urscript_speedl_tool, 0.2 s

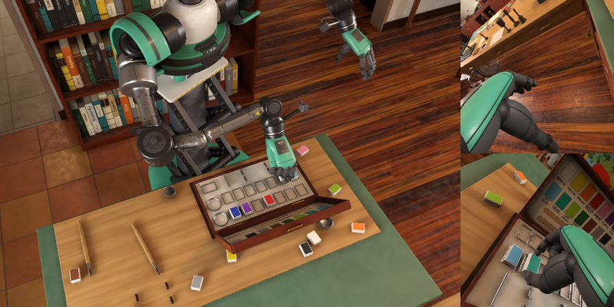R 161 1022 719, -2 100 0, 38 1 -93, 17, tips 16 24 124, 16 67 126, 6 45 63, -11 43 55, -22 42 51. L 409 927 1083, 1 100 0, -73 1 69, 96, tips 15 12 123, 21 -106 124, 4 -106 125, -13 -107 122, -28 -104 102. Base. Camera 1075, 0 79 61, 100 0 0

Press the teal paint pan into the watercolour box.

speedl(in_tool([0.003, 0.008, 0.028, -0.07, -0.08, -0.04]), a=5) # right
rq_move(250) # right
set_thumb([0.000, 0.000, 0.000]) # right
set_index([0.000, 0.000, 0.000]) # right
set_middle([0.000, 0.000, 0.000]) # right
set_ring([0.000, 0.000, 0.000]) # right
set_little([0.000, 0.000, 0.000]) # right
speedl(in_tool([0.000, 0.000, 0.000, 0.00, 0.00, 0.00]), a=5) # left
rq_move(0) # left
set_thumb([0.000, 0.000, 0.000]) # left
set_index([0.000, 0.000, 0.000]) # left
set_middle([0.000, 0.000, 0.000]) # left
set_ring([0.000, 0.000, 0.000]) # left
set_little([0.000, 0.000, 0.000]) # left
set_base([0.000, 0.000, 0.00])
